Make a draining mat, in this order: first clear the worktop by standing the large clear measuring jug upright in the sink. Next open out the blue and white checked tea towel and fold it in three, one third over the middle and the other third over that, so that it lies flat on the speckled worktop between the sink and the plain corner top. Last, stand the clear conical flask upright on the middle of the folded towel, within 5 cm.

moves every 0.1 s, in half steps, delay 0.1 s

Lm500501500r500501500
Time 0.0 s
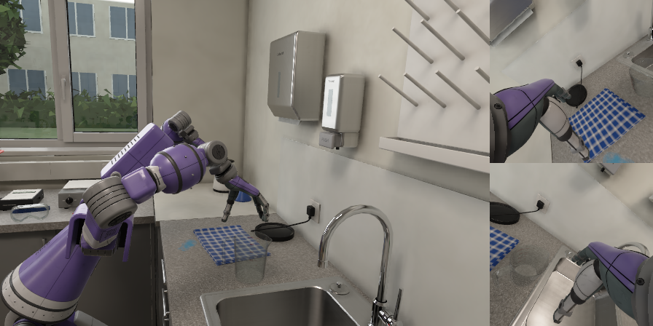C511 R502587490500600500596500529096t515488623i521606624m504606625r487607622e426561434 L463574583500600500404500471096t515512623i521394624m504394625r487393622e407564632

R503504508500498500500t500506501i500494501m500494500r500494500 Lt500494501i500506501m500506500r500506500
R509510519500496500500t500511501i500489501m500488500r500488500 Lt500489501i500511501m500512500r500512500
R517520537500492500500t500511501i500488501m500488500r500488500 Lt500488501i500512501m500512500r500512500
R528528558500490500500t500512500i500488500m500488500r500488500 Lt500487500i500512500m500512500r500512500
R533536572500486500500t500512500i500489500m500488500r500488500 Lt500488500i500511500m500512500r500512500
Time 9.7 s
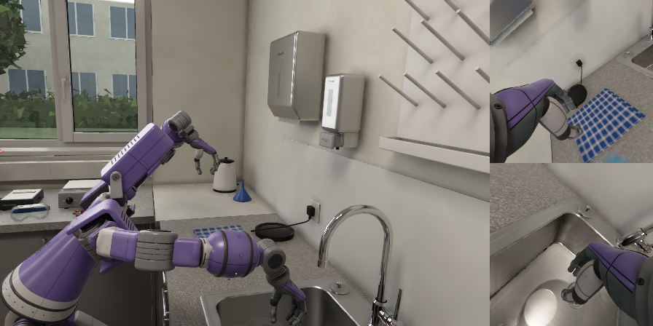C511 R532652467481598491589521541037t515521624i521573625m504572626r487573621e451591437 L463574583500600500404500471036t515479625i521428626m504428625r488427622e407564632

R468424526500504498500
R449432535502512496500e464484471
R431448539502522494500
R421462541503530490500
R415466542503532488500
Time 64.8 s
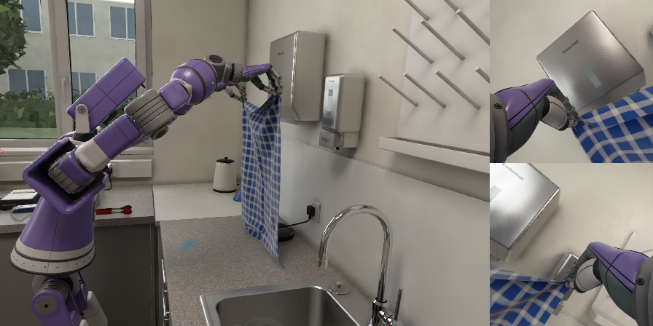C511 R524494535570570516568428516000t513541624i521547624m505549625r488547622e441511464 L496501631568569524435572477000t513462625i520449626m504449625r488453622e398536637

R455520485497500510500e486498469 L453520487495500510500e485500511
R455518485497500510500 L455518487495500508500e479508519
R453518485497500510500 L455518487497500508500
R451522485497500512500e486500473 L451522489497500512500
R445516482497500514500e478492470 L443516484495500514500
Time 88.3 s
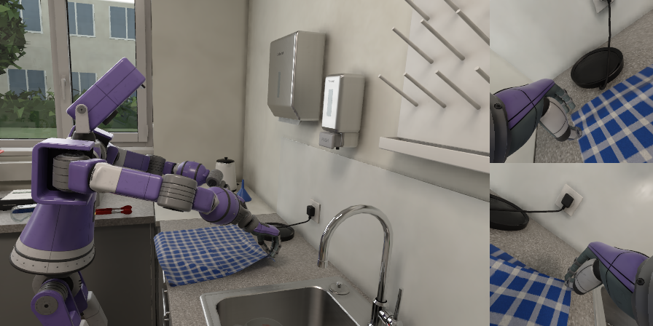C511 R528638539520598506594479528000t517543623i521552625m503547626r488547622e456566472 L494642635501600500405500468040t514481624i522426626m504426625r487426622e397582635

hold
L498500500t500499500
hold
hold
L500500500498500500500
hold
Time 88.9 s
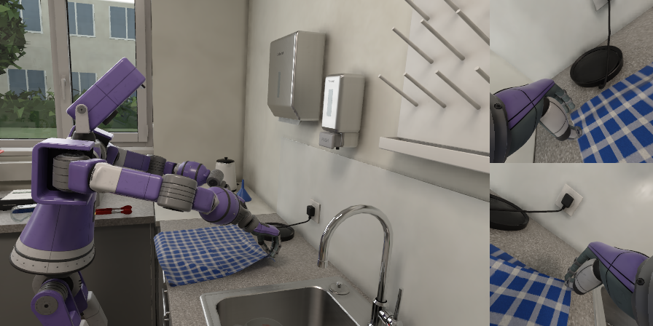C511 R528638539520598506594479528000t517543623i521552625m503547626r488547622e456566472 L494642634500600500405500468039t515480624i521426626m504426625r487425622e397582635

L500508502
L500524502
L500534500
L500534500
L502524500
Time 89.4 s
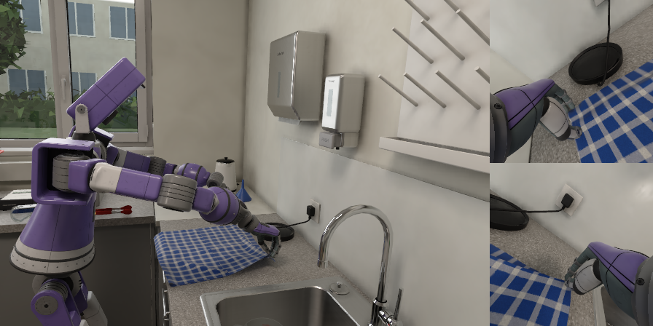C511 R528638539520598506594480528000t517543623i521552625m503547626r488547622e456566472 L494646635500600499405499468039t515480624i521426626m504426625r487425622e397584634

L500518500
L500510500
hold
hold
hold
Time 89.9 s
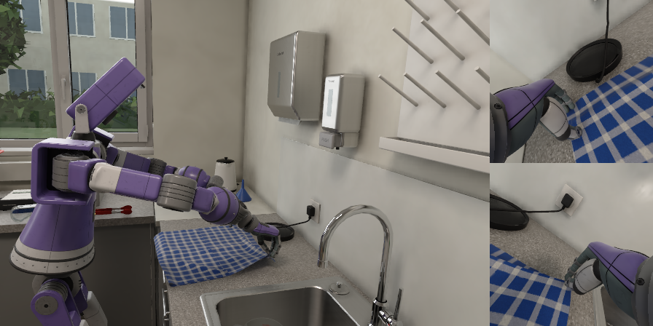C511 R528638539520598506594479528000t517543623i521552625m503547626r488547622e456566472 L494649635500600499405500468039t515480624i521426626m504427625r487425622e398585633

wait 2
Lt500495500i500506500m500504500r500505500
hold
L498506500t500495500i500506500m500504500r500505500
Lt500495500i500506500m500504500r500505500
Lt500495500i500506500m500504500r500505500
Lt500495500i500506500m500504501r500505500
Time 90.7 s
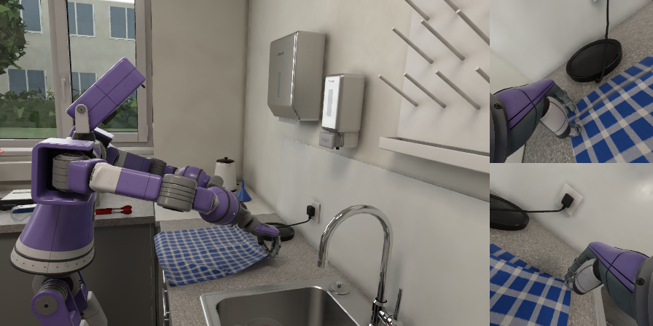C511 R528638539520598506594480528000t517543623i521552625m503547626r488547622e456566472 L494649635500600499405500468028t515475625i521433626m504432625r487432622e398585633

Lt500495500i500506500m500504501r500505500
Lt500495500i500506500m500505500r500505500
Lt500495500i500506500m500506500r500505500
Lt500495500i500506500m500505500r500505500
Lt500494500i500506500m500505500r500505500
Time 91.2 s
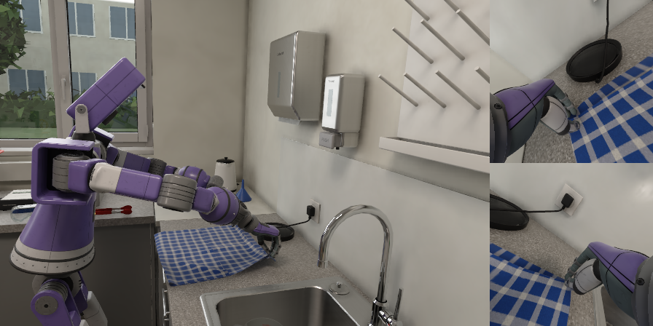C511 R528638539520598506594479528000t517543623i521552625m503547626r488547622e456566472 L494649634500600499405500468012t515468625i521442626m504439625r487440622e398585633

Lt500494500i500507500m500505500r500505500
Lt500493500i500507499m500505500r500505500
Lt500491499i500508498m500506500r500505500
Lt499496499i500505499m500506500r500505500
Lm500507499r500505500
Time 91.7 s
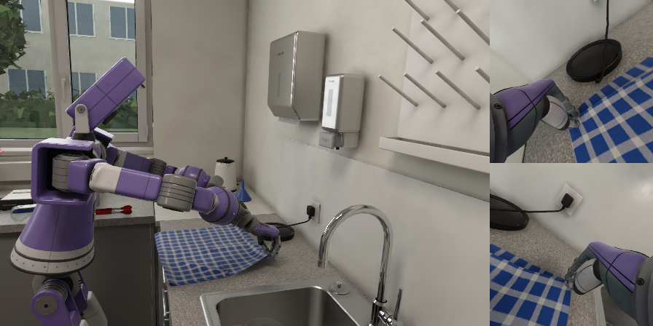C511 R528638539520598506594479528000t517543623i521552625m503547626r488547622e456566472 L494649634500600499405500468003t516465626i521447626m504446626r487448622e398585633

Lt500487496i499507497m500503498
Lt501476492i499513495m501505496
Lt503467486i498519492m501507495
Lt503467485i497519492m501508496
hold
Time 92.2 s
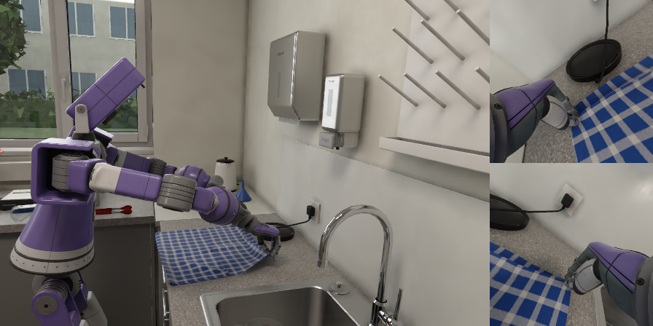C511 R528638539520598506594479528000t517543623i521552625m503547626r488547622e456566472 L494649634500600499405500468000t515461625i522450626m504450625r487453622e398585633

hold
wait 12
L498504502502500500500
L498498502502500498500
L496490500502502496500
L496482498503502492500
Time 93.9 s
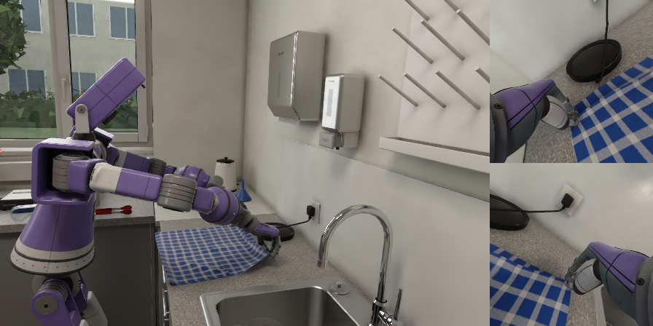C511 R528638539520598506594480528000t517543623i521552625m503547626r488547622e457566472 L494649634501600500405500468000t515461625i522451625m504450625r487453622e397585633

L496474498503502490500
L498472500503502488500e481488519
L502468498505502484500
L504468498505502480500
L502472498505502482500
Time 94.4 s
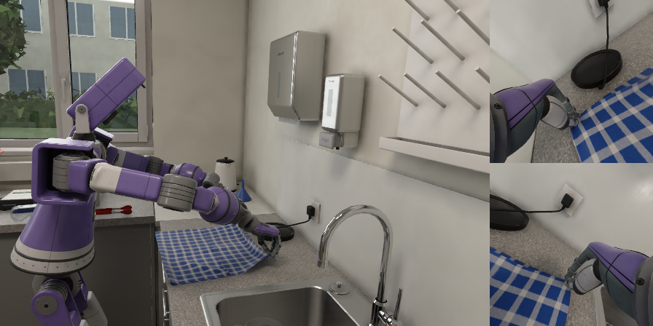C511 R528638539520598506594479528000t517543623i521552625m503547626r488547622e457566472 L494642634510599503405511470000t515461625i522451625m504450625r487453622e393583638

L502480500503502488500
L502490500502502494500
hold
L500500500
hold
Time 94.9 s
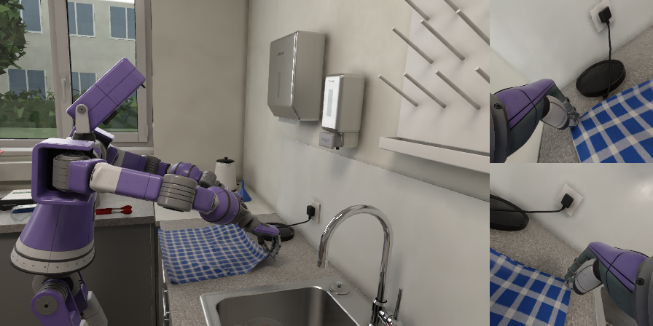C511 R528638539520598506594479528000t517543623i521552625m503547626r488547622e457566472 L495637634520598506406521472000t515461625i522451625m504450625r487453622e389583640

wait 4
R504496502500500498500 L506498500500500498500
R510490503500500496500 L512492503500500494500
R518484505503500492500 L520484505503500492500
R524478508505500488500e501494508 L525478510503500490500
R528474508505500486500e501494510 L531472510505500488500
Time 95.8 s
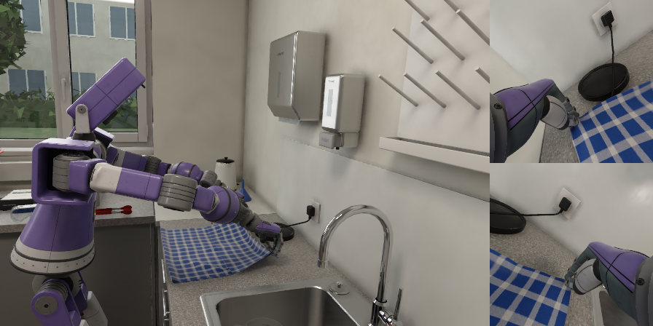C511 R531635540524597507593475528000t517543623i521552625m503547626r488547622e457565473 L498635635524597507407525472000t514461625i522451625m504450625r487453622e390583639

R532470508503500486500e501498510 L535472510505500486500
R531472510503500486500e501502508 L535472508505500486500
R529472510505500486500 L535472510503498486500
R529470510505500486500 L533470510503498486500
R528472508503500488500 L530474508503500486500
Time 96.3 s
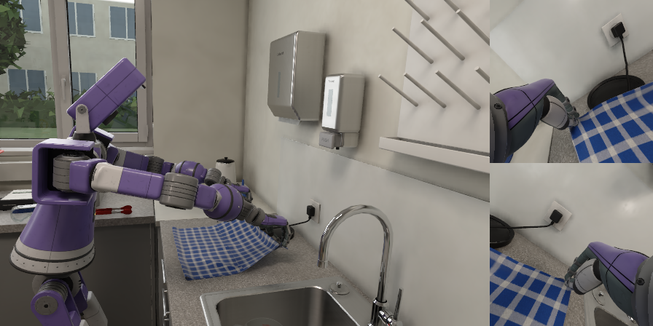C511 R539628543535593510589463527000t517543622i521552625m503547626r488547622e457565475 L507627638535593510411536473000t514461625i522451625m504450625r487453622e394583637

R522482506503500492500 L524480508503500490500
R514488505502500494500 L516488505502500494500
L508494503502500496500
R500500500500500498500
R500500500
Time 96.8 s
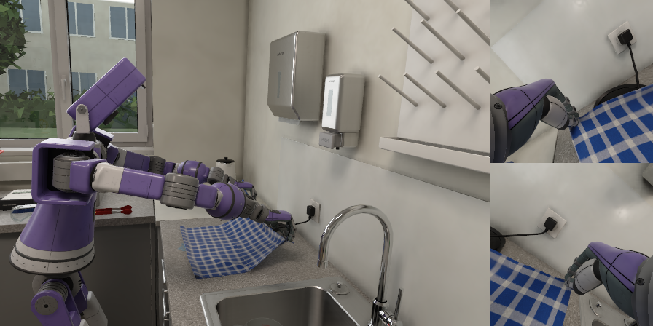C511 R543624544540591512587458526000t517543622i521552625m503547626r488547622e457565477 L512624639541591512413542474000t514461625i522451625m504450625r487453622e397583635

L500500500
R500500500
hold
hold
L500498500
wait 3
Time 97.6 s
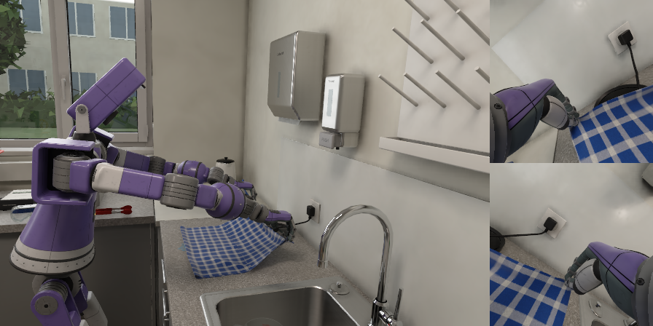C511 R543624544541591512587458526000t517543622i521552625m503547626r488547622e457566477 L512623639541591512413542474000t514461625i522451625m504450625r487453622e397583635

hold
R490496497 L492496497
R480490495 L480492495
R465480490500500502500 L465484490500500502500
R451474485500500504500 L453480485498500504500
R441470482e491470449 L445478484498500504500e458484531
R437472480498500504500e489470451 L441478482
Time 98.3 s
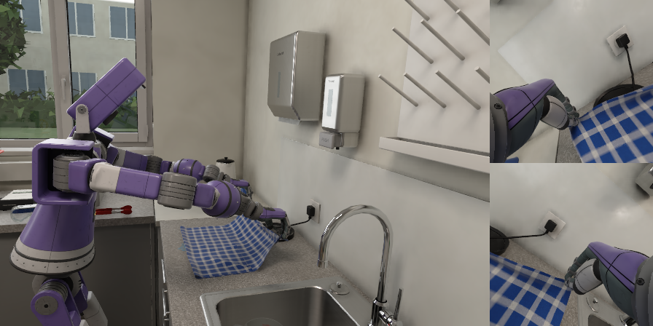C511 R537620542540591512587459526000t517543622i521552625m503547626r488547622e456563470 L505620637540591512413541474000t514461625i522451625m504450625r487453622e391582639

R433474479498500504500e487474451 L437478482500500504500
R429478479e487480451 L433482479
R425480477500500504500e485482451 L429482479498500504500
R425482477498500504500e483486455 L427482479498502504500
R425488479498500504500e483490461 L429488479498502504500
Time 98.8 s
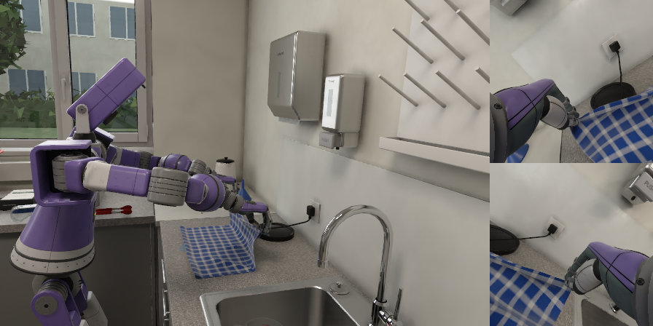C511 R519614536537592511588461526000t517543622i521552625m503547626r488547622e453557457 L489615632537592511412539473000t514461625i522451625m504450625r487453622e378579647

R425498479498500506500e483494463 L429500479498500506500
R425510479e484502465 L429512479
R427516479500500506500e484506469 L429514479500500504500
R427526477500500506500e486510473 L431522479498500506500
R429526479498500506500 L435524481498500506500
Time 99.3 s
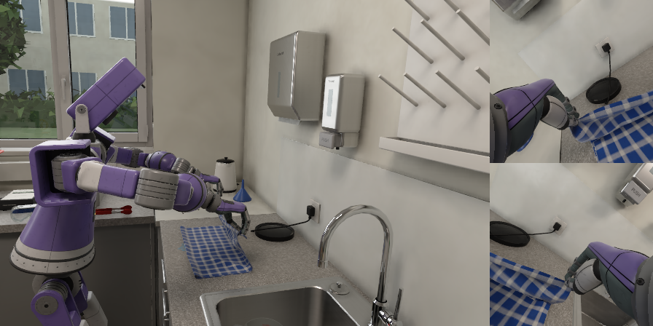C511 R499614531534594510590465527000t517543622i521552625m503547626r488547622e449557447 L470616627534593510411536473000t514461625i522451625m504450625r487453622e364576651

R433536479498500506500 L439532482498500506500
R441534482498500506500 L445532484500500506500
R449540484 L453534485
R455542487498500504500 L457538487498500504500
R463540489500500504500e496516498 L465536490498500504500
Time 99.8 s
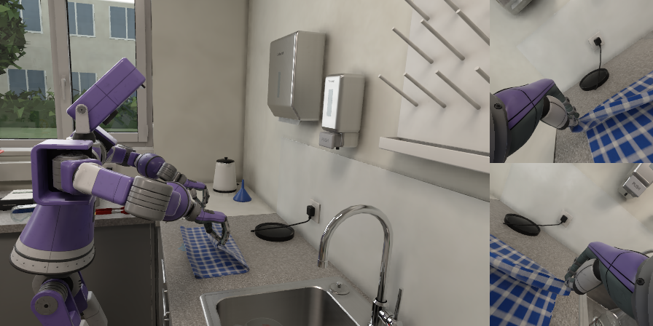C511 R482623525530595509591469527000t517543622i521552625m503547626r488547622e446561442 L454623622530595509409531473000t514461625i522451625m504450625r487453622e355574652

R468536492 L470532492
R476530494500500502500 L478524494500500502500
R484520495 L486518495
R492510497
L498502500
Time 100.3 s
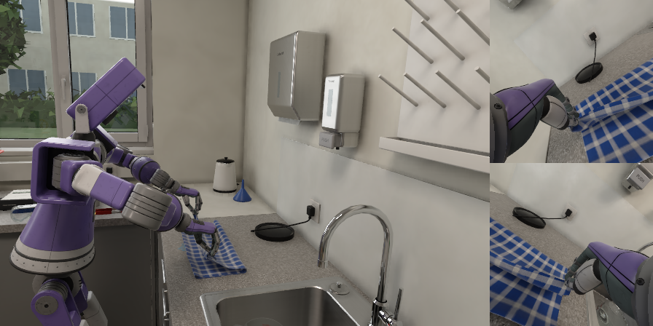C511 R475631523528596509592471527000t517543622i521552625m503547626r488547622e445566442 L447630620528596508409529472000t514461625i522451625m504450625r487453622e351575652

hold
L500500500
hold
hold
R502498500
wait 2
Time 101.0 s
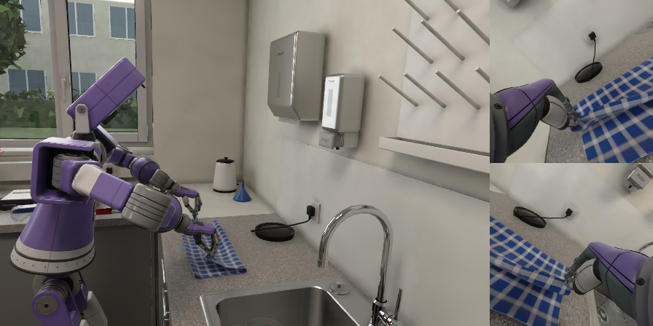C511 R475631523528596508592471527000t517543622i521552625m503547626r488547622e445566442 L447631620528596508409529472000t514461625i522451625m504450625r487453622e351575652

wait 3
R510490503 L510492505
R522480506500500498500 L522482508500500498500
R537466511500500496500 L537466513500500496500
R549458513500500496500 L549458515502500496500
R559450514502500494500e508468507 L557450520502500494500
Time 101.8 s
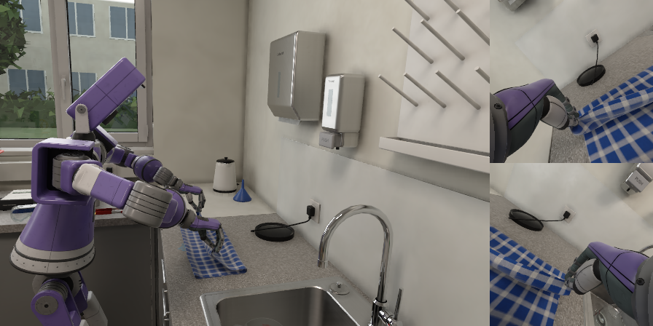C511 R480626525530595509591469527000t517543622i521552625m503547626r488547622e445564442 L453626622530595508409531472000t514461625i522451625m504450625r487453622e353575652

R563450514502500494500 L561452520502500494500
R563458516503500492500 L563458520502500494500e538498499
R567464519503500492500 L567464521503500492500
R571472521503500492500 L571470521503500490500
R571476521503500492500e514488525 L571478521503500490500
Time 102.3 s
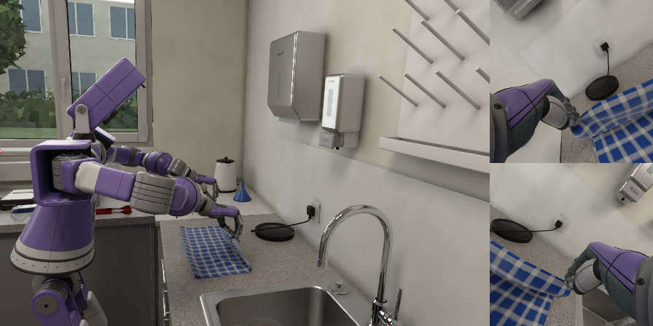C511 R497615529535593510589464526000t517543622i521552625m503547626r488547622e448558445 L469615627535593510411536473000t514461625i522451625m504450625r487453622e362575652

R567486519503500492500 L567484521503500492500
R563490518503500492500 L563492518500500494500
R557498518 L557498516500500496500
R545504513 L545504513502500496500
R522506506500500498500 L522506508
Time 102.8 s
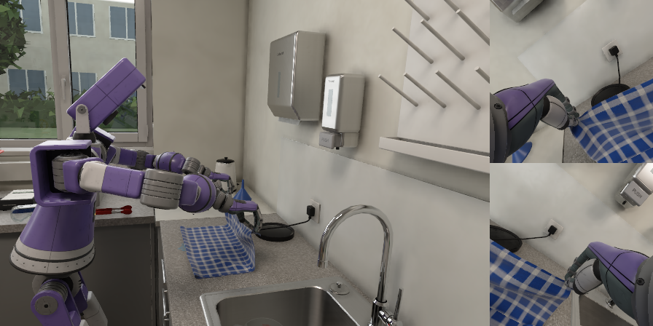C511 R514613534540591512587459526000t517543622i521552625m503547626r488547622e451557452 L486613632539591511413541474000t514461625i522451625m504450625r487453622e374578648

R494506498 L494504500
R467504490e493498483 L466504492
R451502485e490498477 L451502487
R445504484e486502473 L445506482
R443510482e486506473 L443508482
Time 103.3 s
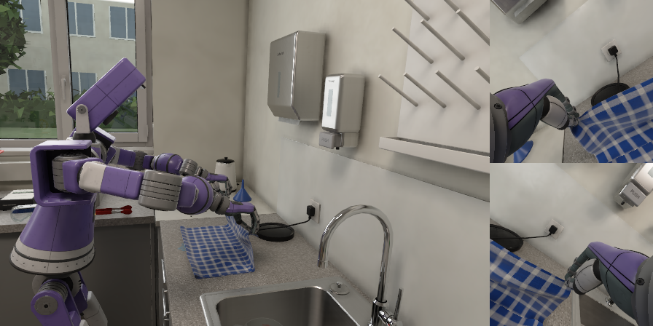C511 R508614532541591512587458526000t517543622i521552625m503547626r488547622e451558451 L481613630541591512413542474000t514461625i522451625m504450625r487453622e371579649

R441516482e488508475 L441516482498500502500
R437524482500500502500e488512477 L437524482
R439524482498500504500 L439524484500500502500
R445530484 L443530484500500504500
R449540484498500504500 L449540484498500506500
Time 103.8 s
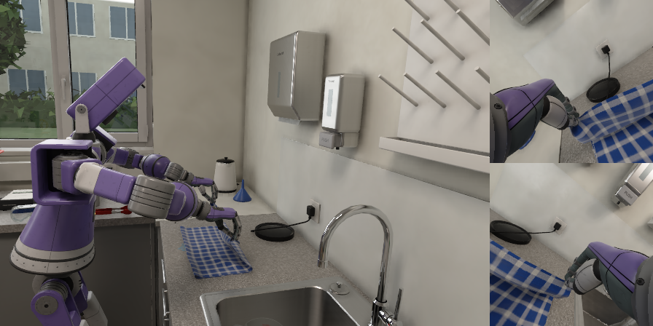C511 R493619528539591511587459526000t517543622i521552625m503547626r488547622e447560444 L465618626540591512413542474000t514461625i522451625m504450625r487453622e360577651

R453546487500500506500 L453546485498500506500
R457544487 L457544487
R459544487498500504500e496518496 L459544487500500504500
R463538489498500504500 L465538490498500504500
R468534492 L468534492498500504500
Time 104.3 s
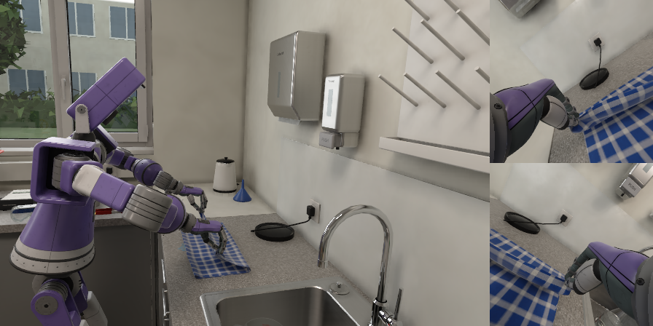C511 R481630524536593510589462527000t517543622i521552625m503547626r488547622e445566442 L453629622536593511411538473000t514461625i522451625m504450625r487453622e352578652

R476528492500500504500 L476526494e492494501
R484518495 L482518495500500502500
R492508497 L492508497
L496504500500500502500
L500500500
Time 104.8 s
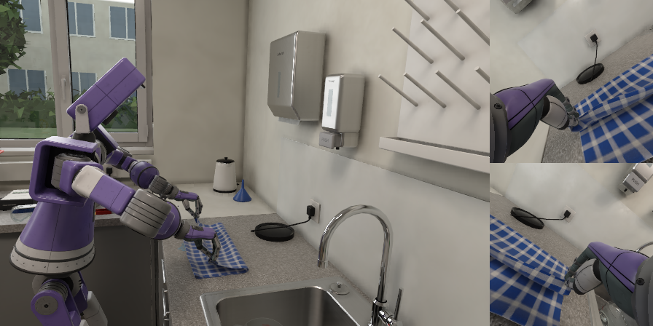C511 R476635523534593510590464527000t517543622i521552625m503547626r488547622e444570442 L448635621535593510411536473000t514461625i522451625m504450625r487453622e350577652

hold
hold
hold
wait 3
R490500497500500502500 L492500497
R480500495t500506497i499497498m501501498r499507501 L482500495500500502500t503479491i498508496m500500498r499493501
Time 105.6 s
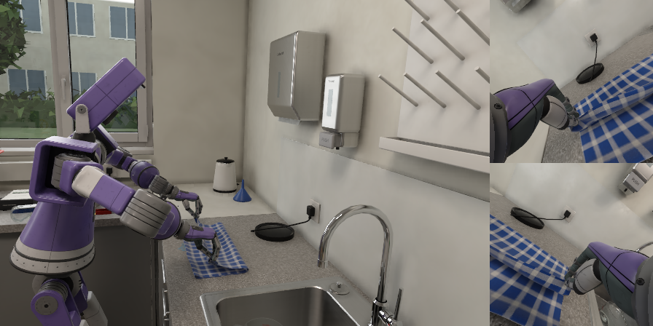C511 R476635523534593510590464527000t517543622i521552625m503547626r488547622e444570442 L448634621534593510411536473000t514461625i522451625m504450625r487453622e350577652

R474496492498500504500t498488501i500513501m500514500r499522502 L472498492500500506500t501503498i500488501m500486500r499480502
R474490492498500506500t498473502i501525501m500529500r498532502 L472492492498500506500t501522500i499475501m500475501r498471500
R486476497497500508500t498471503i500522501m500527501r500523499 L486478497498500506500t501528500i500472499m500478500r500479499
R502464498497500508500t499482501i500515500m500517500r501511498e500470494 L502464500497500508500i499480499m500484500r502490498
R512458499497500508500t500493500r502504498e501462492 L510456505497500508500t500508500i499492499m500493500r502494499
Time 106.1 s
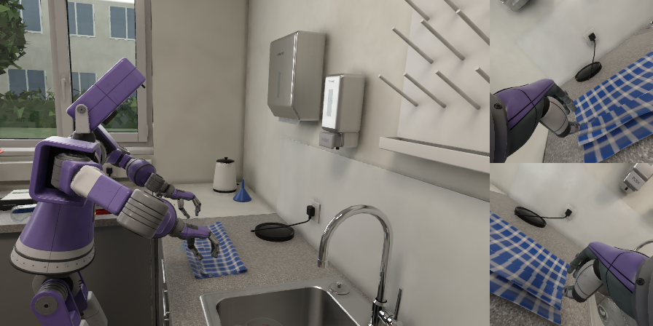C511 R471633521530595509591468527037t515521625i521574626m504573626r486576623e443569440 L443633619531595509409532473035t515478625i522428626m504428626r486426622e348574652

R521458489497500508500e493462485 L512456507497502508500m500497500
R534462466497504510500 L511462513497506510500
R552466439497508512500 L513468519497508514500
R561472424497510514500 L512470523497510514500
R562474420497510514500 L512472525497510514500
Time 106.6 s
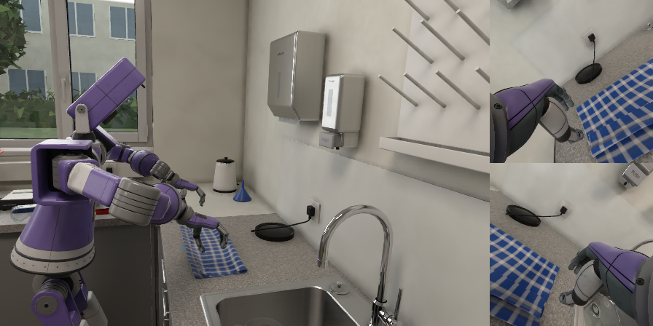C511 R478623515523597506594477525050t515514624i521579626m504579626r488580621e439559433 L446622622522597506406523475050t515486625i521420625m504421625r488420621e348569653

R564472416497512514500 L512472527497510514500
R562472420497510514500e468478472 L512474525497510514500
R566472418497510514500e475478480 L512474525497510514500
R566474416497512514500 L512474525497510514500
R560482416497514510500 L508480523499508514500
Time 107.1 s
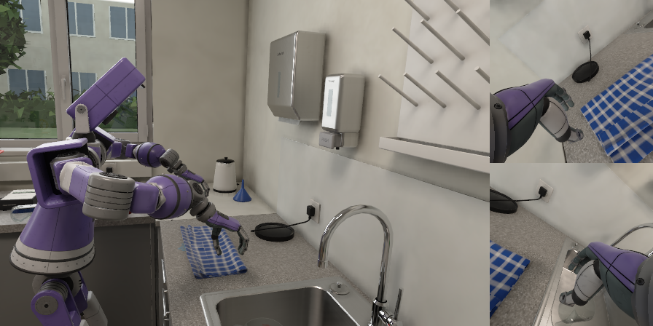C511 R494616494510599502598490517050t515514625i521579626m504579626r488580621e429554423 L448615628510599501402510483050t515486625i521420625m504421625r488420621e350566654

R556490412498516506500 L503484520499506510500
R553500405498520498500 L496490522500504506500
R549506403499522492500 L492496522500502504500
R547512401499524490500 L490500521
R547512405499524490500 L493500520500500502500
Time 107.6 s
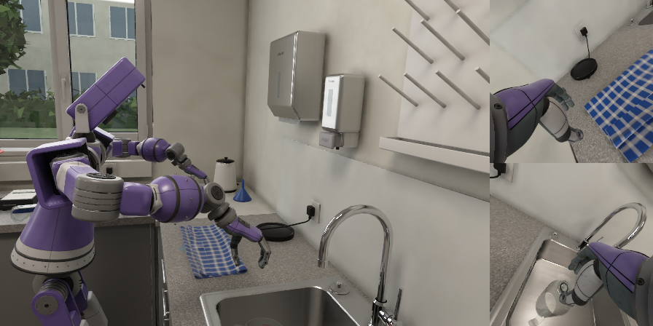C511 R509614470507600499600493501050t515514625i521579626m504579626r488580621e425554420 L448612634502600500401502488050t515486625i521420625m504421625r488420621e351565654

R549514401499524490500 L492500522
R547512407499522490500e502500500 L490500521500500502500
R540510419499520492500 L491500517500500502500
R533506434499516492500 L493502514
R519502463500510494500
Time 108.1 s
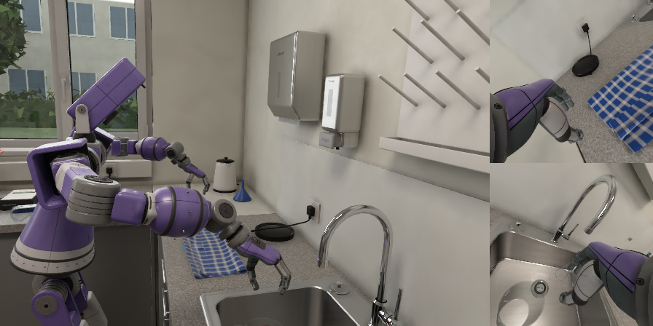C511 R521617446515599497597485481050t515514625i521579626m504579626r488580621e424555419 L446612639500600500401500489050t515486625i521420625m504421625r488420621e349563654

hold
L500500500
hold
hold
hold
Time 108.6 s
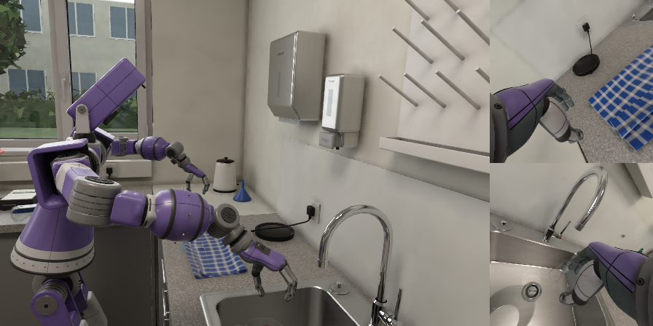C511 R523617441517598496596482477050t515514625i521579626m504579626r488580621e424556419 L446612640501600500401501489050t515486625i521420625m504421625r488420621e348563654

R500500500 L500498500
R500498500
Re498506498 Le502502502
R500498500e498512496 Le502506504
Re498520494 L500500500e502510504
R500494500e497522492 L500494500e500512504
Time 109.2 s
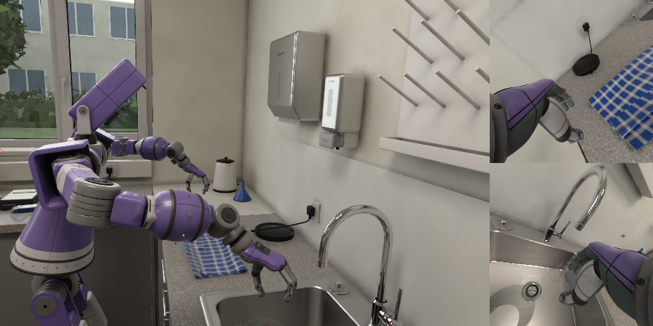C511 R523618441517599496596483477050t515514625i521579626m504579626r488580621e424557419 L446612640500600500401500488050t515486625i521420625m504421625r488420621e348564654

R500494500e497526492 Le500516504
Re496530494 Le502520504
Re496534494 Le504522504
Re496538494 Le504526504
Re498542494 L500498500e506532504
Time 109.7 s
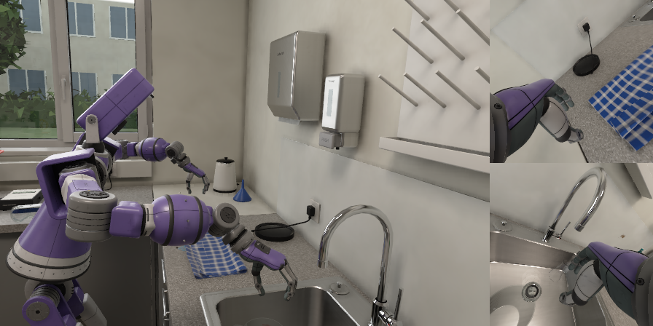C511 R523617441517598496596483477050t515514625i521579626m504579626r488580621e423564417 L446612640501600500401501488050t515486625i521420625m504421625r488420621e348568656

Re498544496 Le506534504
Re500546496 Le508538505
Re502548498 Le510542505
Re502550498 L500500500e512544505
R500498500e504548500 Le514546503
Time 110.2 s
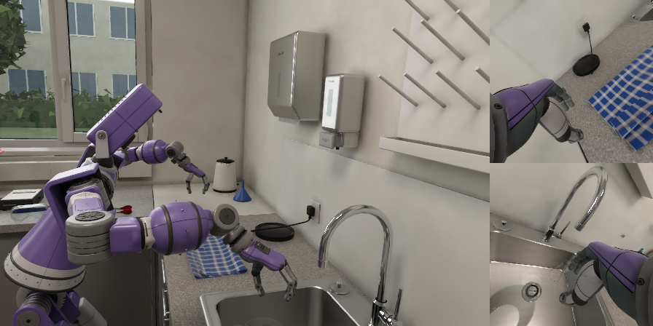C511 R523617441517598496596483477050t515514625i521579626m504579626r488580621e423576416 L446612640500600500401500488050t515486625i521420625m504421625r488420621e350577657

Re506546500 Le516546503
Re506546502 Le518546503
Re508544503 Le522548504
R502500500e510540503 Le524546504
Re510540503 L500502500e524546504
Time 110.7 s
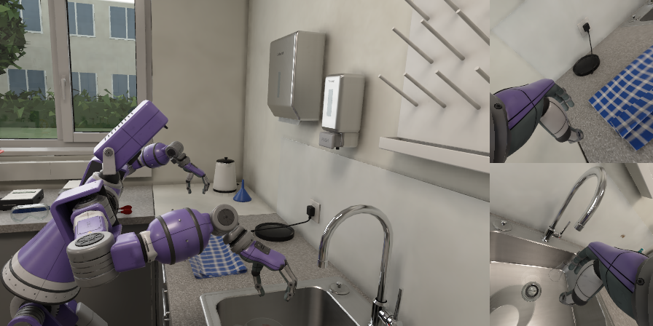C511 R523617441517598496596482477050t515514625i521579626m504579626r488580621e424588416 L446611640501600500401501488050t515486625i521420625m504421625r488420621e354589658

Re510538505 Le526544504
Re510538505 Le528544504
Re512536505 Le530542504
R500500500e512534505 L500502500e528540504
Re510528505 Le526534502
